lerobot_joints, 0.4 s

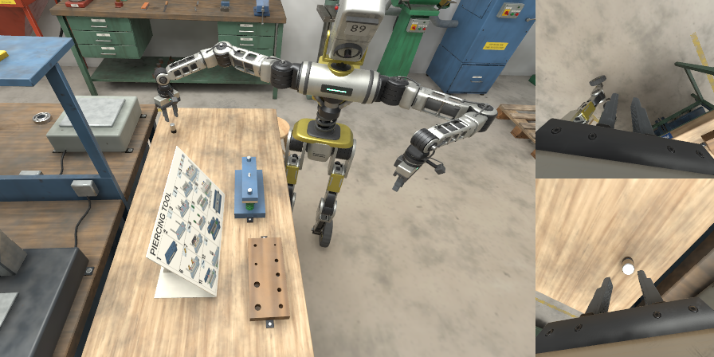R joints 88 115 -108 59 101 -74 -122, 72 -744 87, 0 0 -100, 90 -43 0, 45. L joints 95 70 -94 123 92 -90 108, 360 280 175, 1 0 -100, 82 -57 0, 23. Torso joints 481. Base. Camera 1142 -89 921, -68 -10 -73, -20 98 5
{"right_j1.pos": 87.8, "right_j2.pos": 115.3, "right_j3.pos": -107.7, "right_j4.pos": 59.5, "right_j5.pos": 101.1, "right_j6.pos": -73.7, "right_j7.pos": -122.2, "right_grip.pos": 41, "left_j1.pos": 95.0, "left_j2.pos": 70.5, "left_j3.pos": -93.8, "left_j4.pos": 123.0, "left_j5.pos": 91.6, "left_j6.pos": -89.6, "left_j7.pos": 107.8, "left_grip.pos": 21, "t1.pos": 481.3, "forward.pos": 0.0, "left.pos": 0.0, "turn_left.pos": 0.0}

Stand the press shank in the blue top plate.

{"right_j1.pos": 91.5, "right_j2.pos": 112.3, "right_j3.pos": -116.5, "right_j4.pos": 56.7, "right_j5.pos": 103.9, "right_j6.pos": -69.0, "right_j7.pos": -122.7, "right_grip.pos": 41, "left_j1.pos": 95.0, "left_j2.pos": 70.5, "left_j3.pos": -93.8, "left_j4.pos": 123.0, "left_j5.pos": 91.6, "left_j6.pos": -89.6, "left_j7.pos": 107.8, "left_grip.pos": 21, "t1.pos": 481.2, "forward.pos": 0.0, "left.pos": 0.0, "turn_left.pos": 0.0}
